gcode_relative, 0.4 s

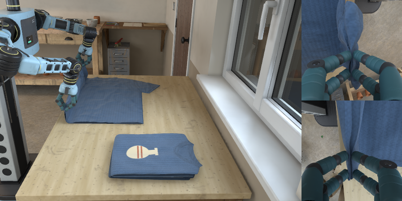R 334 -245 857, -22 0 -97, 97 0 -22, 2, tips 19 -11 129, 19 7 128, -19 8 128, -19 -11 130. L 334 220 943, -29 20 -94, -96 -1 29, 0, tips 19 9 129, 19 -7 128, -19 -8 129, -19 8 129. Base. Camera 690 -1455 1450, 5 91 -41, 100 -4 3

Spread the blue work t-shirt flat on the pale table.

T1 G91 G1 X16.9 Y-0.7 Z-6.9 A0.1 B6.4 C-0.1 S0.0
T2 G91 G1 X53.9 Y0.3 Z-23.5 A-5.1 B3.8 C-11.2 S0.0
